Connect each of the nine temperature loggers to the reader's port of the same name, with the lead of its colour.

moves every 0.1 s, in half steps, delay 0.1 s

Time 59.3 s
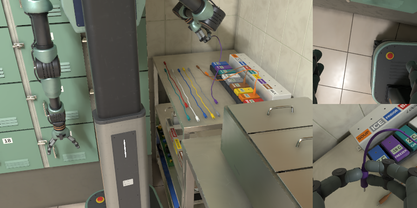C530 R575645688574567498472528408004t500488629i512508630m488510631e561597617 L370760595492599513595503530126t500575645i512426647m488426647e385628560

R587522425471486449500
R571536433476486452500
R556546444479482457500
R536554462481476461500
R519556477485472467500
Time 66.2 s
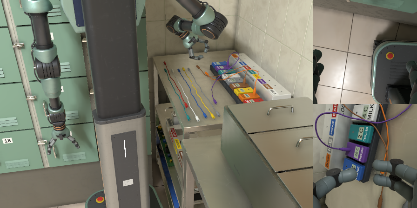C530 R560660664566575493428562469021t500480629i512519631m488519630e561601600 L370760595492599513595503530126t500575645i512426647m488426647e385628560

R444520488546582522500
R447520488543586519500
R448520489540588517500
R452520492537588515500
R453520493533590512500
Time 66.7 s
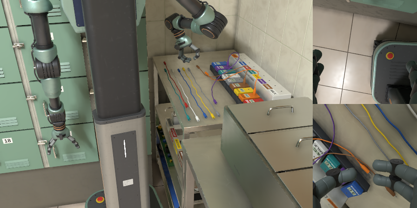C530 R544667661542590486427542555021t500480629i512519631m488519630e561601602 L370760595492599513595503530126t500575645i512426647m488426647e385628560

R456522492532592511500
R459522495530594510500
R463520493528592509500
R466520492526592509500
R468520493526594509500
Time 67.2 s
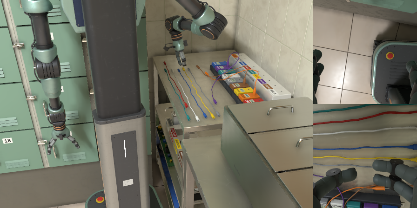C530 R532673659521597487495514599021t500480629i512519631m488519630e561601600 L370760595492599513595503530126t500575645i512426647m488426647e385628560

R474518495521588508500
R476514495517578510500
R484510495512558507500
R492504497505530504500
R497500498502508501500
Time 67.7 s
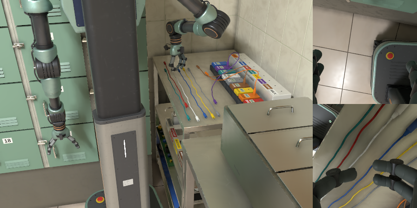C530 R525678658506600495564500577021t500480629i512519631m488519630e562599596 L370760594492599513595503530126t500575645i512426647m488426647e385628560

R498498499
hold
B499500498
B496500490
B491500477
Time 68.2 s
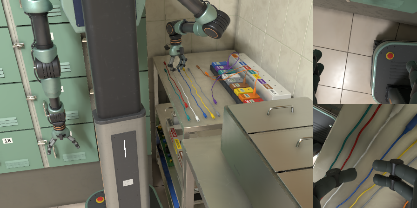C530 R525678658506600496567500574021t500480629i512519631m488519630e563599596 L370760595492599513595503530126t500575645i512426647m488426647e385628560

B486501464
B482501453
B479502444
B476502437
B473502430
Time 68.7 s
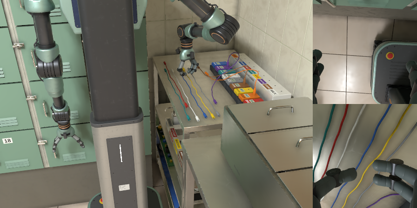C530 R540678638505600495577500564021t500480629i512519631m488519630e568599571 L377760598494599514599503516126t500575645i512426647m488426647e387628562

B472502426
B472503424
B472503423
B473503428
B474502432
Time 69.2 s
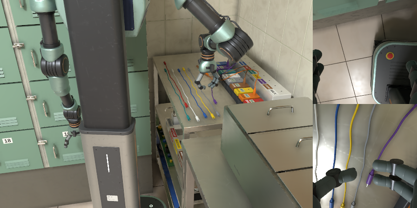C530 R559678595503600494592500540021t500480629i512519631m488519630e568599523 L392760602498599515599504488126t500575645i512426647m488426647e391628564

B477502440
B481501450
B485501460
B490500471
B495500484
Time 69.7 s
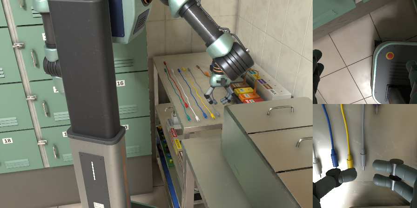C530 R565678559502600494598500520021t500480629i512519631m488519630e559599487 L403760601502599516594504467126t500575645i512426647m488426647e395628565

hold
hold
hold
hold
hold
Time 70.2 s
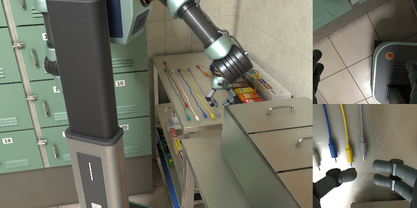C530 R566678556502600493599500517021t500480629i512519631m488519630e557599483 L405760601502599515593503464126t500575645i512426647m488426647e396628565

R496496505
R495496514500498500500
R496498512
hold
hold
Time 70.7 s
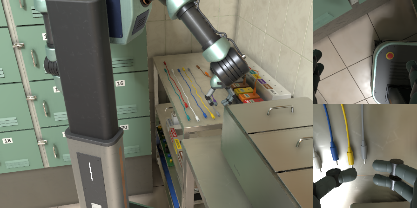C530 R565678557502600493598500518021t500480629i512519631m488519630e555602485 L405760601502599515593503464126t500575645i512426647m488426647e396628565

R498498499
hold
hold
R498532516498502513500
R495562531497502525500
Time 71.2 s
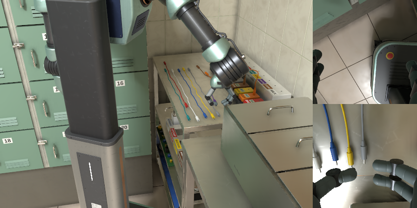C530 R565678557502600493598500518021t500480629i512519631m488519630e555602485 L405760601502599515593503464126t500575645i512426647m488426647e396628565

R494556525499500519500
R496536509
R498518499500500500500
R497510498t500504500i500496500m500496500
R498504499t500505500i500495500m500495500
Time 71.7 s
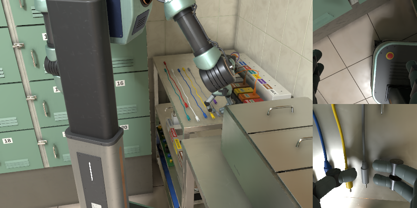C530 R564690562489599491598513517021t500480629i512519631m488519630e548612494 L405760601502599515593503464126t500575645i512426647m488426647e396628565

R498502499i500495500
Rt500503500i500495500m500495500
R498500499t500503500i500495500m500495500
Rt500503500i500495500m500495500
R498500499t500503500i500495500m500495500
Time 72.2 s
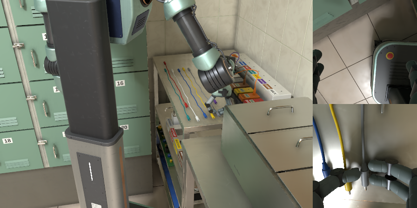C530 R564691562489599491598512517010t500486629i512512631m488512630e547613494 L405760601502599515593503464126t500575645i512426647m488426647e396628565

Rt500499500i500495500m500498500
Rt500499500i500499500
Rt500503498i500498498m500497498
Rm500498499
Rt500505498m500498499
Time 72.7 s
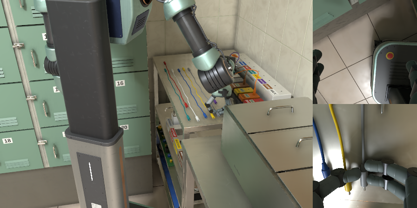C530 R565691562489599491598512517006t500486630i512508631m488510631e547613494 L405760601502599515593503464126t500575645i512426647m488426647e396628565

Ri500498499m500497499
hold
R500500497t500505498i500497499m500496498
Rt500505497i500496498m500495497
hold
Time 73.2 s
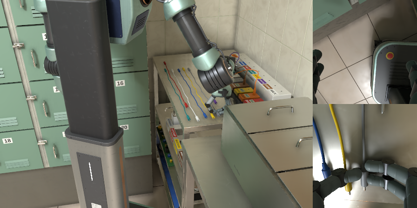C530 R564691562489599491598512517005t500487629i512508630m488510631e547613494 L405760601502599515593503464126t500575645i512426647m488426647e396628565

Rt500507496i500495498m500494497
hold
hold
R498494499t500508495i500494497m500493496
R498486499
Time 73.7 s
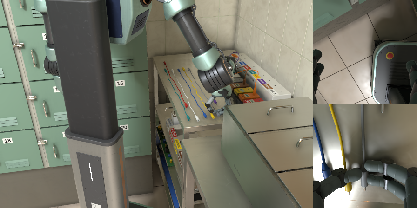C530 R564691562489599491598512517005t500487629i512508631m488510631e547613494 L405760601502599515593503464126t500575645i512426647m488426647e396628565

R499476502t500509495i500493496m500492496
R499472504502500501500
R501476508511506508500
R503482510521512518500
R503478510528516526500
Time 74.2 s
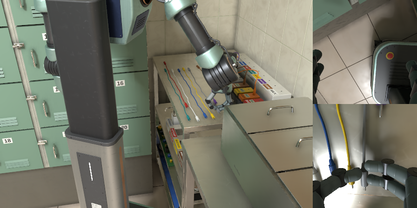C530 R565686563485599497598516515004t500487630i512508631m488510631e554606490 L405760601502599515593503464126t500575645i512426647m488426647e396628565

R501472508530522530500
R502464511530526530500
R503458517529530529500
R504452528531534525500
R506450539535538521500
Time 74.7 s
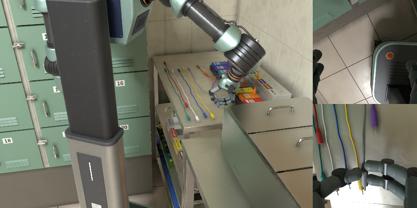C530 R565678567464590526593537502004t500487630i512508631m488510631e567589484 L405760601502599515593503464126t500575645i512426647m488426647e396628565

R508450553539540511500
R508454563541542505500
R510458564541540498500
R512460561540540492500
R514458558541540488500
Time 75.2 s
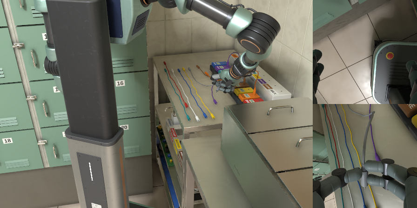C530 R569665584476568569586548483004t500487630i512508631m488510631e573576482 L405760601502599515593503464126t500575645i512426647m488426647e396628565

R518458556540538487500
R526456552536538485500
R529454549535540483500
R533454547533542482500
R538454546530544483500
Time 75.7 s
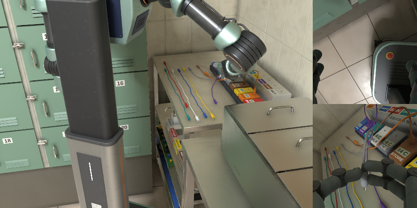C530 R576654598510543590584545469004t500487630i512508631m488510631e562589477 L405760601502599515593503464126t500575645i512426647m488426647e396628565

R547460544526544482500
R554470545521546481500
R562488554513548482500
R566508566505550484500
R558532570493546482500
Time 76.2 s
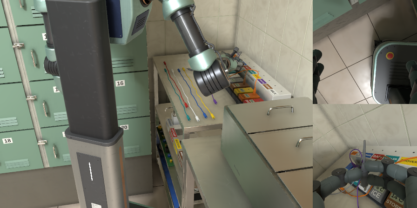C530 R591645611554518583572541444004t500487630i512508631m488510631e540614489 L405760601502599515593503464126t500575645i512426647m488426647e396628565

R549550568481542481500
R538560550475540477500
R525562531469538472500
R509550514471530471500
R500536507478522476500
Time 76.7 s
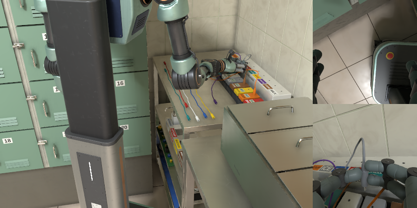C530 R605658626584514552550515415004t500487630i512508631m488510631e525627526 L405760601502599515593503464126t500575645i512426647m488426647e396628565

R496532502488512486500
R498530499
R500518497
hold
hold
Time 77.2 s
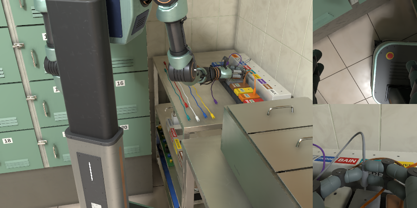C530 R605667627591508541542500409004t500487630i512508631m488510631e523626538 L405760601502599515593503464126t500575645i512426647m488426647e396628565

hold
hold
hold
R502498497
hold
hold
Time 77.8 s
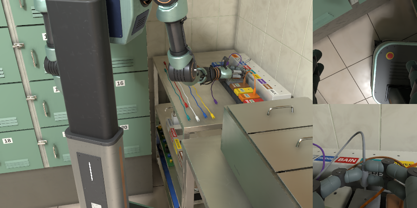C530 R605667627591509542542500409004t500487630i512508631m488510631e523626538 L405760601502599515593503464126t500575645i512426647m488426647e396628565

hold
hold
R491508496497500500500
R486516495493500502500
R490516497
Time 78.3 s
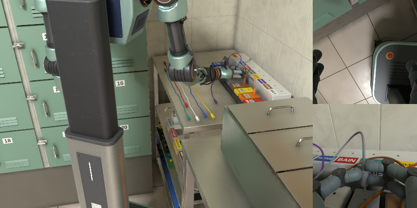C530 R605667627591509541542500409004t500487630i512508631m488510631e523626538 L405760601502599515593503464126t500575645i512426647m488426647e396628565

R500510500
R504508501
R503508500
R498508499
R497512498
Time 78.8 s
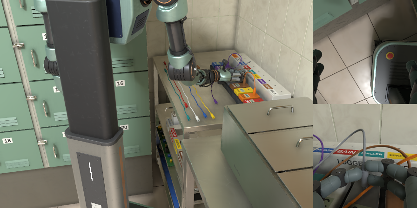C530 R604671627590511541542498409004t500487630i512508631m488510631e523626539 L405760601502599515593503464126t500575645i512426647m488426647e396628565

hold
hold
R500506497
hold
hold
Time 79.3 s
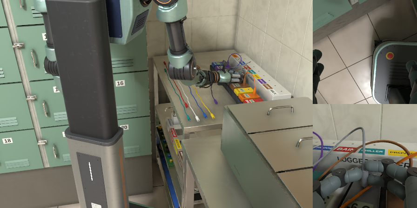C530 R604672627590511541542498409004t500488630i512508631m488510631e523625541 L405760601502599515593503464126t500575645i512426647m488426647e396628565

R496512495t500511493i500491495m500490495
R494522495t500516489i500487492m500486492
R492532494
R495534494m500485491
R493534492t500517488i500486491
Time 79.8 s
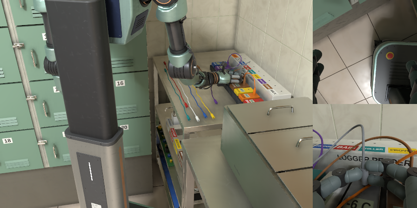C530 R603674627591509541541498409004t500488630i512508631m488510631e523625543 L405760601502599515593503464126t500575645i512426647m488426647e396628565

R495522494
R498510496
R500498497
R501494496
R501492496
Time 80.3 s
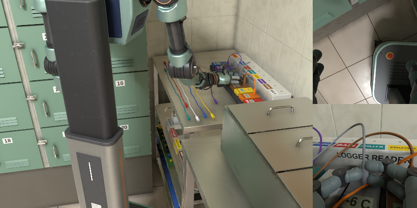C530 R603675627590511541542498409004t500488630i512508631m488510632e523625542 L405760601502599515593503464126t500575645i512426647m488426647e396628565

hold
R500492497
hold
hold
hold
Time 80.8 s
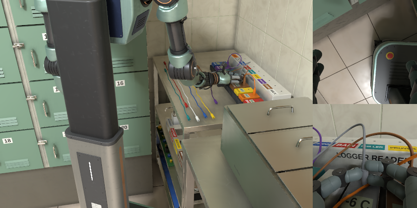C530 R604675627590511541542498409004t500488630i512508631m488510631e523625541 L405760601502599515593503464126t500575645i512426647m488426647e395628565

hold
R498496499t500517488
R497500498t500511492i500493494m500491494
Rt500500497i500503498m500502498
R498498496t500493499i500510499m500508499
Rt500492500i500511500m500509499
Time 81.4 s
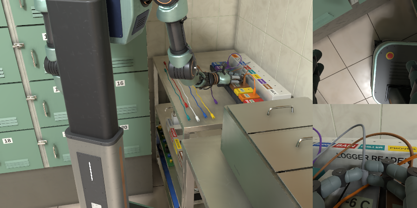C530 R604674627591510541542498409005t500488630i512508631m488510631e523625542 L405760601502599515593503464126t500575645i512426647m488426647e395628565

Rt500492501i500510501m500509500
Rt500497501m500505501
R501500498i500504501m500504501
hold
Rm500503501
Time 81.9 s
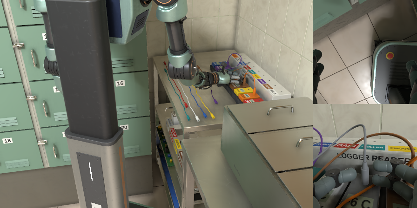C530 R603674627591511541541498409021t500480630i512519630m488518630e523625541 L405760601502599515593503464126t500575645i512426647m488426647e396628565

R499498494
R490494490
R481490486
R470478483m500501501
R464466481503496500500i500499500m500499500
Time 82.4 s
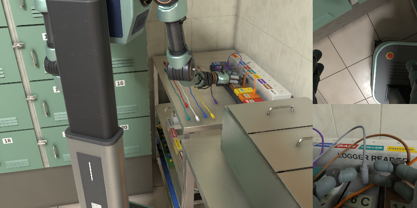C530 R601673625591511541541498409023t500480630i512520631m488520631e521626539 L405760601502599515593503464126t500575645i512426647m488426647e396628565

R470464483514482505500
R477466481523464512500
R470464470527450517500i500499500
R459458462525446521500m500499500
R449450462517444520500
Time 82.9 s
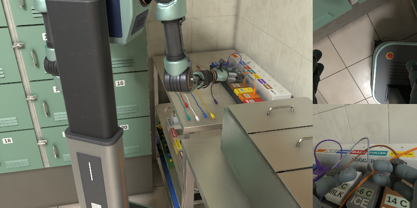C530 R593664621577511563561514422022t500480630i512519631m488519631e519628516 L405760601502599515593503464126t500575645i512426647m488426647e396628565

R445444470509442519500
R447448478499446514500
R450454483493450510500
R453470480483450510500
R456488472474450508500
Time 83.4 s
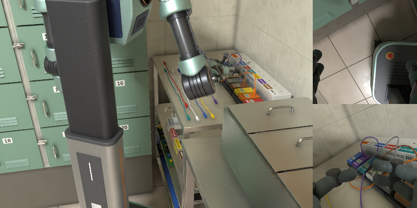C530 R577652614535517592587530462022t500480630i512519631m488519631e535616488 L405760601502599515593503464126t500575645i512426647m488426647e396628565

R467508461466456505500
R480524450460464503500
R493538442456470502500
R504546434451472499500
R511550424445474497500
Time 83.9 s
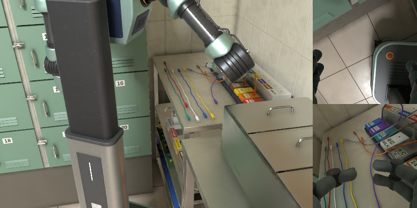C530 R569657602498549587595528487022t500480630i512519631m488518631e559594480 L405760601502599515593503464126t500575645i512426647m488426647e396628565

R514546421444478496500
R505536419444478496500
R488526419445476494500
R471518421446474492500
R457512421447472488500
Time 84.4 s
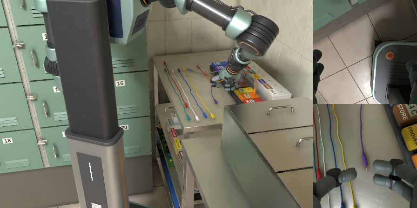C530 R571669579484586549598519497022t500480630i512519631m488518631e574576484 L405760601502599515593503464126t500575645i512426647m488426647e396628565

R453512423450474483500
R460520423454476478500
R469526435462482477500
R472524450468486479500
R477518468476492485500
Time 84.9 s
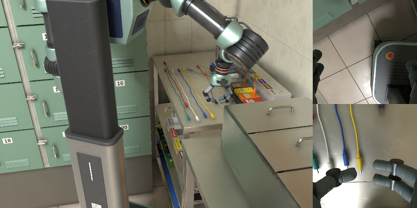C530 R561676556496600501599503514022t500480630i512519631m488518631e559595480 L405760601502599515593503464126t500575645i512426647m488426647e396628565

hold
R494502498
hold
hold
hold
